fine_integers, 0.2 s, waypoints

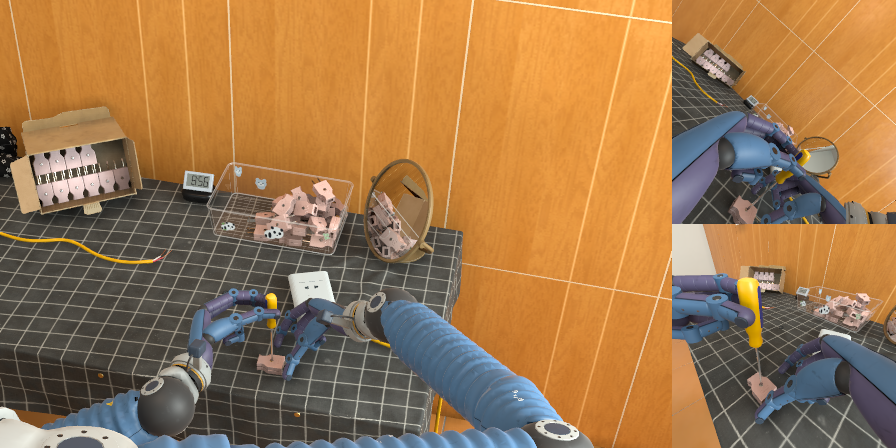R 676 -294 627, -31 56 -77, 88 47 -1, 37, tips 15 4 144, 15 78 142, 6 35 80, -9 31 70. L 657 -268 744, 67 -74 -1, -74 -67 -3, 13, tips 17 -27 145, 24 -55 142, 7 -54 142, -9 -29 61. Camera -521 -616 1936, 76 15 -64, 22 -97 3
67640,-29395,62731,-12854,-21441,-4614,3717,1543,396,14373,1532,7753,14246,644,3473,7963,-888,3134,7023,65705,-26803,74441,17286,-8016,17389,1301,1715,-2670,14483,2376,-5500,14224,698,-5442,14242,-881,-2902,6137

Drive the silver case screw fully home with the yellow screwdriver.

67655,-29374,62774,-12849,-21444,-4613,3626,1502,392,14360,1536,7764,14245,651,3451,8040,-888,3138,6894,65711,-26800,74041,17291,-8020,17396,14,1835,-5654,14139,2128,-4009,13627,529,-4187,13518,-885,-2939,6114
